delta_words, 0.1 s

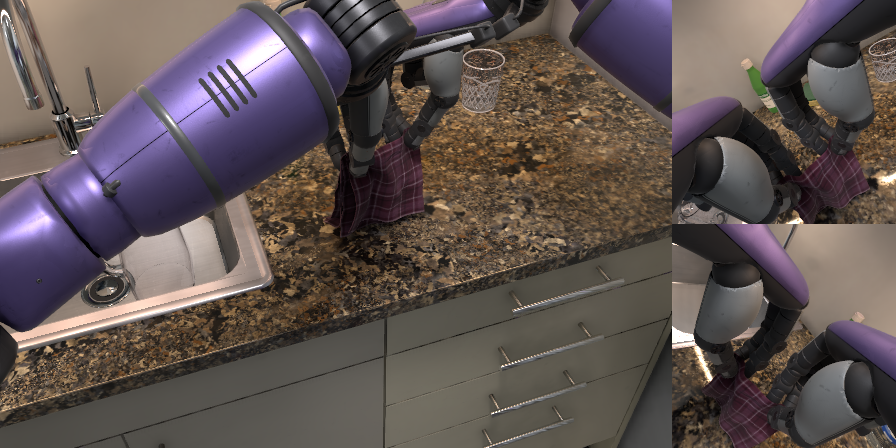R 83 574 831, -9 99 -4, -80 -5 60, 0, tips 27 72 216, 41 96 219, 11 96 218, -18 75 98, -39 73 89. L 2 573 770, 8 99 9, 37 5 -93, 0, tips 27 -70 215, 41 -96 219, 10 -96 217, -17 -75 98, -38 -74 89. Camera 713, -3 67 74, 100 4 0

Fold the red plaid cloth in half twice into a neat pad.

R right 6 up 24 near 7 tipnear 1 ccw 1t501512496i498493498m500494497r500500500l501499501 L right 6 up 24 near 7 tipaway 0 open 1t500490497i499507498m500504498r499500500l501500500
